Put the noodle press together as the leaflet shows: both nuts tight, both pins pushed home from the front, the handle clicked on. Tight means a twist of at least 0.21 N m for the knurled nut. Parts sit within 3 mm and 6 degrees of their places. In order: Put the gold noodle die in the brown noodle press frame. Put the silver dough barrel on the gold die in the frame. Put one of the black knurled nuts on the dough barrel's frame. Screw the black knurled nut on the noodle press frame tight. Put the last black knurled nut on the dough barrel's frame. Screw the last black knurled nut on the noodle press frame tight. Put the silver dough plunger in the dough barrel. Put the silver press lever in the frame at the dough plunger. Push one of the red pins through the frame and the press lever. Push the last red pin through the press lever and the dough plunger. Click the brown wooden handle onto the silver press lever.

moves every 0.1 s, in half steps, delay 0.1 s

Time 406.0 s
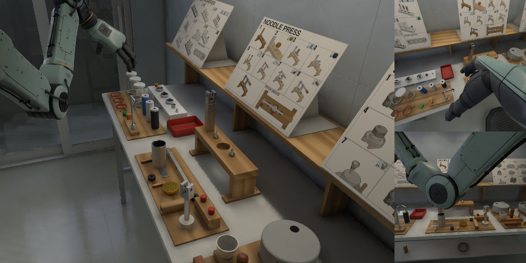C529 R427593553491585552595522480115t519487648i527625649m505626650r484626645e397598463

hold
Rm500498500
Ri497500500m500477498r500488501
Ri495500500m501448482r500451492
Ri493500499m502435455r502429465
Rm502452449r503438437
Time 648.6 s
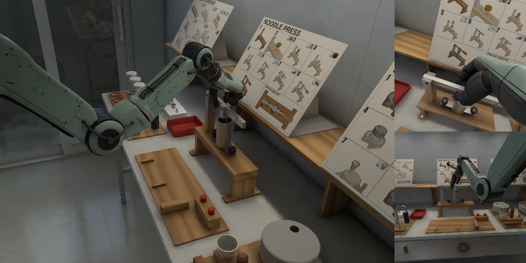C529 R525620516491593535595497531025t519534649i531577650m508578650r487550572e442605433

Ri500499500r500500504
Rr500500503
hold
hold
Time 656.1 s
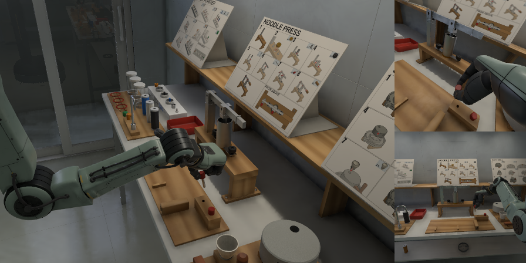C529 R507653460494594533579485559004t519538648i521571650m508552578r487550570e409625397

R479470554497484467500
R480472556497482467500m500501499r499502499
R480474556497482467500
R479474554497482467500
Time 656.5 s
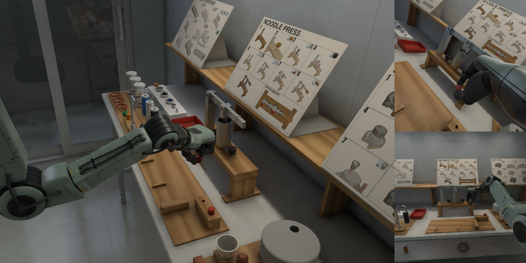C529 R504646472514594530565468569005t519538648i521571650m508553576r487551568e404626398

R479472554497484467500
R480474556497484467500
R482476555497482467500
R482476555498482468500
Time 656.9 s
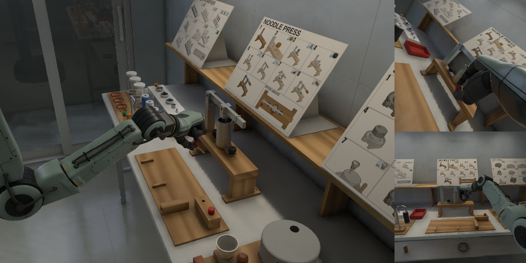C529 R500640484535589529545457578005t519538648i521571650m508554576r486552568e401626398

R482478555498482468500
R482478555497482467500
R482478555497482467500
R485478556499482466500
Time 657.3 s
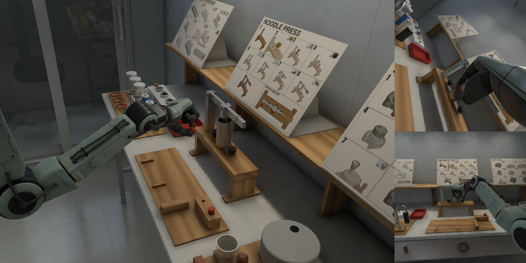C529 R497634497552579532522451584005t519538648i521571650m508554576r486552568e401626399

R485476556499482466500t504519493
R487478556498484468500
R487478556498484468500
R487480557497482467500
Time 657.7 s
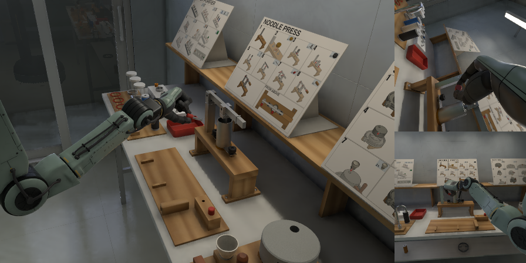C529 R495629510566565538499451587005t519539648i521571650m508554576r486552568e402626402

R491480556497482467500
R495480554497482467500
R500484552497484471500
R513488540498488479500
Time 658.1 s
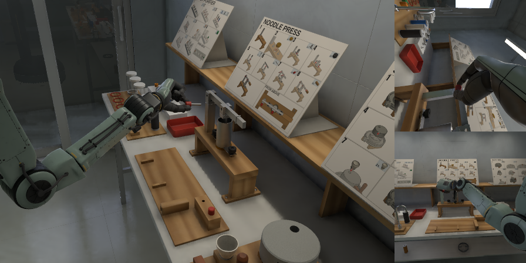C529 R493624523575548545475457587005t520539648i521571650m508554576r486552568e405625407

R522494527499492487500
R516496513500496494500
R505498502
hold
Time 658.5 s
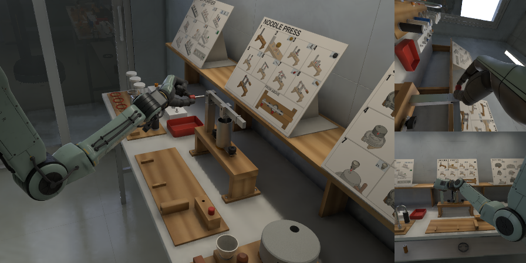C529 R496622530577540549465462585005t520539648i521571650m508554576r486552568e410623412

hold
R505500502
R510500504499500498500
R508500503
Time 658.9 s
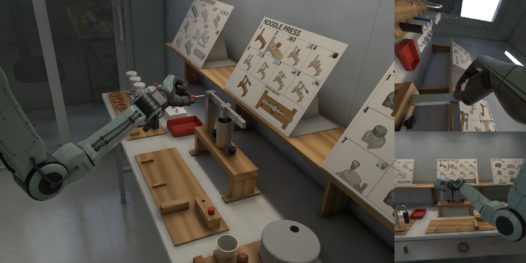C529 R497622530577540550465462585005t520539648i521571650m508554576r486552568e410623412

R505500502
R505500502
R505500502
R508498503
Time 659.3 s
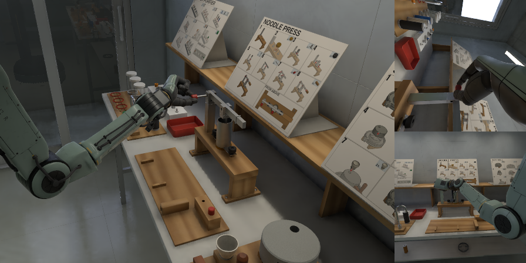C529 R498622530578539549464462586005t520539648i521571650m508554576r486552568e411623413

R509498505
R505500502
hold
hold
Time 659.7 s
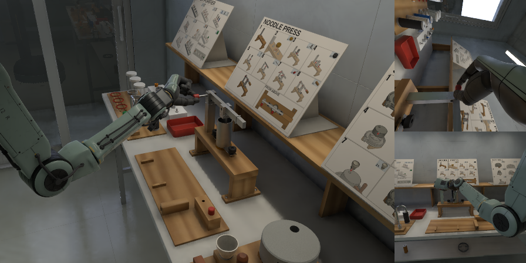C529 R500621531578539549464462586005t520539648i521571650m508554576r486552568e412622414

hold
hold
R505500502
R509500505
R510500504
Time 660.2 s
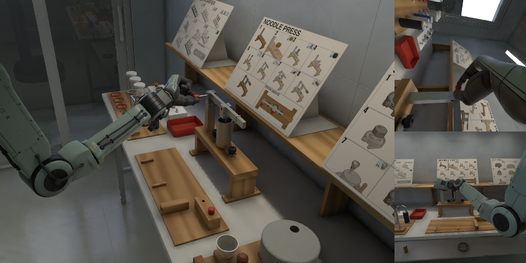C529 R500622531578539549464462586005t520539648i521571650m508554576r486552568e412622414

R510500504
R510498504
R510498504
R510500504
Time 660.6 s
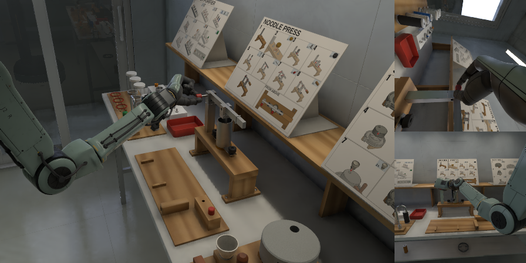C529 R503622532578539550464462586005t520539648i521571650m508554576r486552568e414622415

R510500502
R510500502
R510500504
R510500504
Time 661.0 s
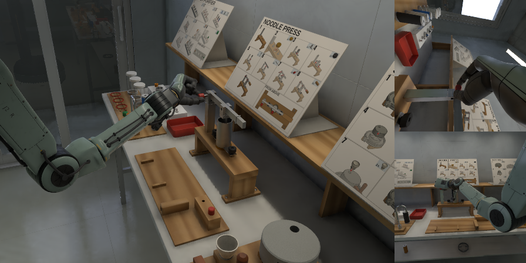C529 R505622533578539550464462586005t520539648i521571650m508554576r486552568e416621417

R510500504
R510500504
R510500504
R508500503
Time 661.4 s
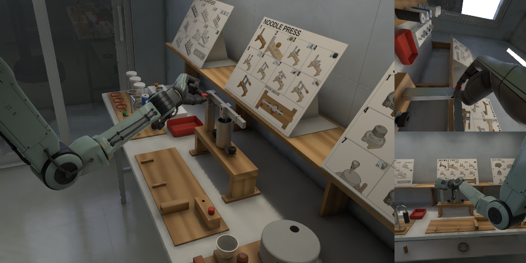C529 R507622534578539550464462586005t520539648i521571650m508554576r486552568e417620418

Rt504519494
hold
hold
Rt503513497i502486496
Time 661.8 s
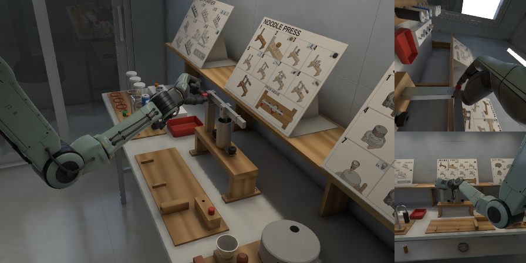C529 R508622534578539550464462586005t520539648i521571650m508554576r486552568e418620419

Rt501504499i501496499
Rt500499500i500501500
hold
Ri500501500
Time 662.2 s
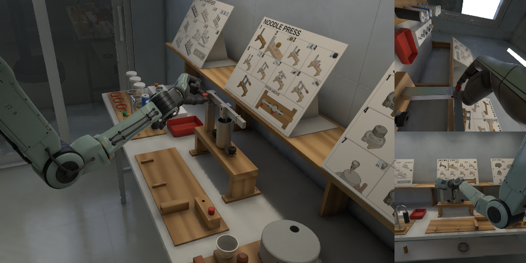C529 R508622534578539550464462586007t520537648i521573650m508554576r486552568e418620418

Rt500499500
Rt500497500i499503500
Rt500493500i499508499m500498503r500498504
Rt500493500i499508499m500497505r500499506
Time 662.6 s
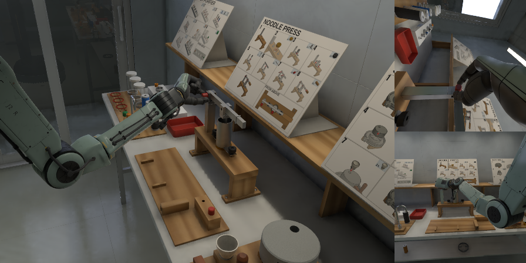C529 R508622534578539549465462586010t520535648i521575650m508554576r486552568e418620419

Rt500496501i499505500m500499508r500499506
Rt500500501m500500507r501499506
Rm500500503r501499505
Rm500500503r501498505
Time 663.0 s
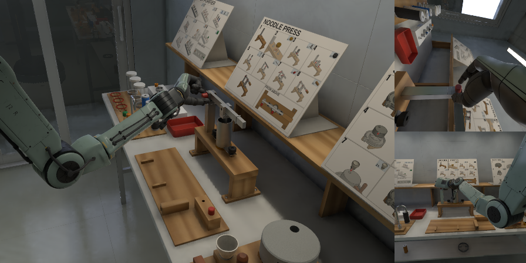C529 R508622534578539549464462586017t520530649i520582650m508552584r486550575e418620419

Rm500500503
Rr500499502
R494500496m500500503
R472500486501500502500m499501502
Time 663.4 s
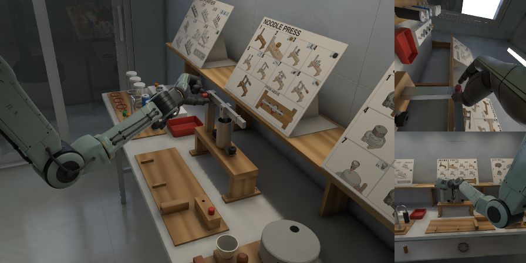C529 R508622534578539549464462586016t520531649i520582650m508551587r487548579e418620419

R455502471500502506500t500499500i500501500
R466510449499506518500m500501501
R487516432499510529500m500501501
R503522425498512536500t500499500
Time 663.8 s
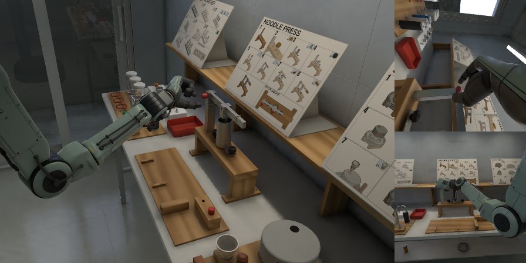C529 R501623526575547547471459587018t520530649i520583650m508552589r487548580e412623413

R513526423498512538500
R516526424498512538500
R516526424496512536500
R518524425496512536500
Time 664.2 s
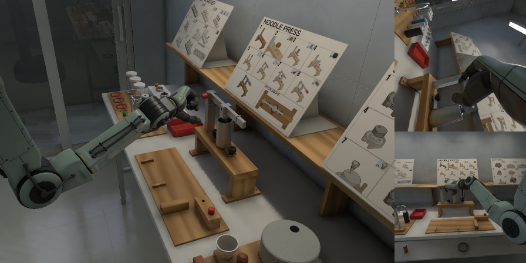C529 R502630509563566541490455589019t520530649i520583650m508552590r487548580e409624406

R520526424496512536500
R520528424496512536500
R520530424496512536500
R520528424496512536500
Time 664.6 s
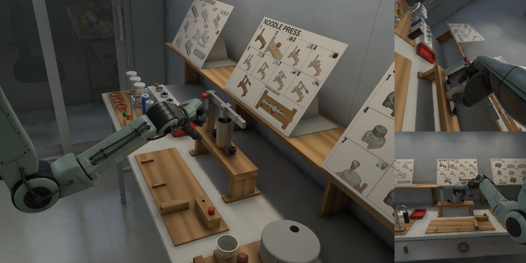C529 R506636492546582534510457590019t520530649i520583650m508552590r487548580e409625403

R522528423497512538500
R523530425497512538500
R523530425496512536500
R523530425496512536500
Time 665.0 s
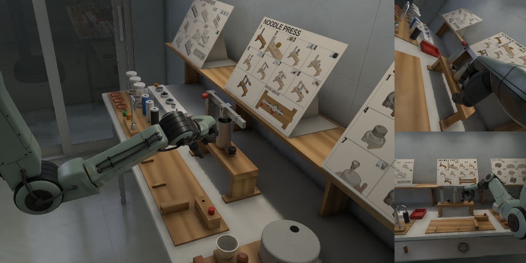C529 R509643475524593530530464588019t520530649i520583650m508552590r487548580e413624401

R523532425496512536500
R523532425496512536500
R523534425496512536500
R524534427496512536500
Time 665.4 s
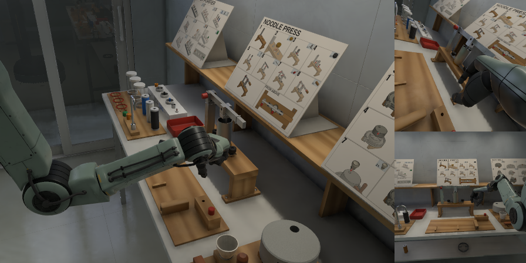C529 R513650458499596527546476586019t520530649i520583650m508552590r487548580e420622399

R522536428496510536500
R523538430495510535500
R519538436496510532500
R513534453497508525500
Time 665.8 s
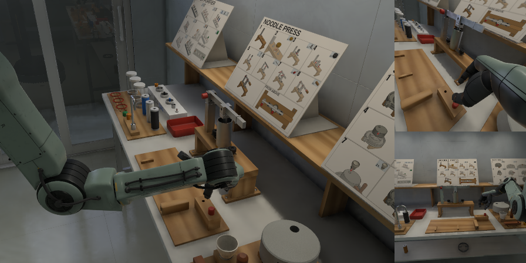C529 R516659442475593526557492582019t520530649i520583650m508552590r487548580e431619396

R507528471496506517500
R503516488497504508500
R501504497
hold
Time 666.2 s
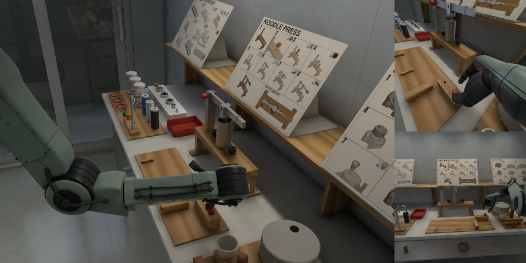C529 R517663437466590527561500579019t520530649i520583650m508552590r487548580e436617393

hold
R497518503
R494534507t500503500i500497500
R492540508498500501500t500506500i501494500
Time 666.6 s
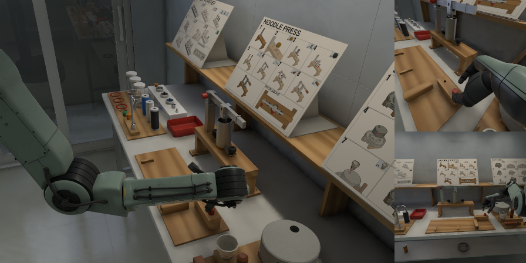C529 R517666437466590526561500579019t520530649i520583650m508552590r487548580e436617394

R493534505
R494520502t500505500i501494500
Rt500505500i500494500
Rt500505500i500494500
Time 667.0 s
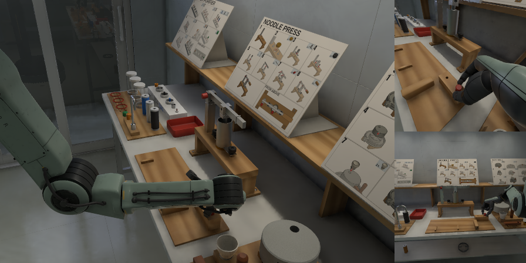C529 R516672438466590525561501579010t520536649i521576650m508553590r487548580e435617394

Rt499505500i500494500
Rt500504499i501496499
Rt501511496i502489496m500500497r500500497
Rt501519493i503482493m500499496r500500496
